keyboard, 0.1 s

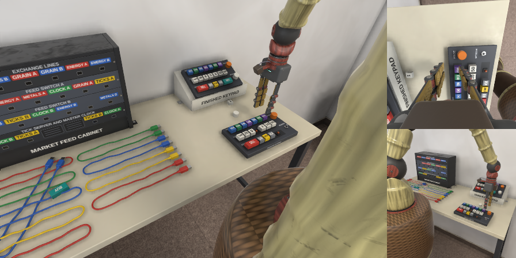R 292 494 732, -1 100 0, 51 0 -86, 40. Base. Camera 570, 2 65 76, 100 -3 0

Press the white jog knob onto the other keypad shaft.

> a21 f2 w6
